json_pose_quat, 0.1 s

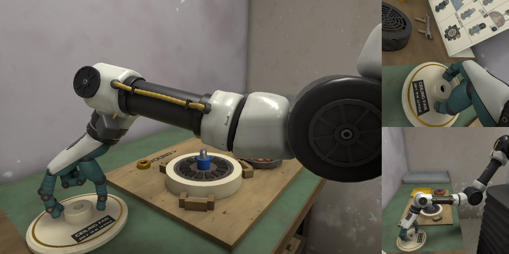R 588 -138 35, 0 0 -100, 83 55 0, 60, tips 15 10 124, 23 84 126, 6 84 125, -10 40 66, -21 39 60. Base. Camera 231 122 295, 42 -86 -29, -90 -43 -3
{"arm": {"position": [0.588, -0.138, 0.035], "rotation": [0.001, -0.473, -0.881, 0.000], "gripper": 0.060, "thumb": [0.015, 0.010, 0.124], "index": [0.023, 0.084, 0.126], "middle": [0.006, 0.084, 0.125], "ring": [-0.010, 0.040, 0.066], "little": [-0.021, 0.039, 0.060]}, "base": [0.000, 0.000, 0.000]}

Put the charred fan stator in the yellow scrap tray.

{"arm": {"position": [0.585, -0.142, 0.074], "rotation": [0.002, -0.515, -0.857, 0.000], "gripper": 0.061, "thumb": [0.015, 0.009, 0.124], "index": [0.023, 0.085, 0.126], "middle": [0.006, 0.085, 0.125], "ring": [-0.010, 0.040, 0.065]}}
